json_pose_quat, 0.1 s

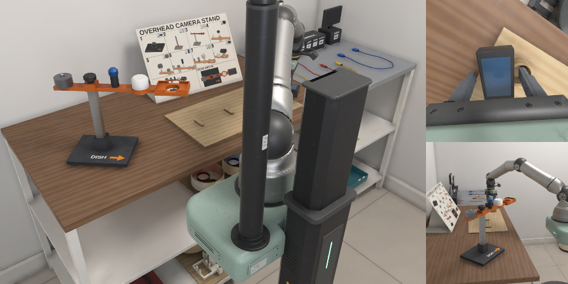R 463 -522 68, -1 5 -100, -55 84 5, 74. Base. Camera -552 616 809, 66 -50 -56, -61 -79 -1
{"arm": {"position": [0.463, -0.522, 0.068], "rotation": [0.002, -0.285, 0.958, 0.026], "gripper": 0.074}, "base": [0.000, 0.000, 0.000]}

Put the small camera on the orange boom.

{"arm": {"position": [0.463, -0.522, 0.061], "rotation": [0.002, -0.285, 0.958, 0.024]}}
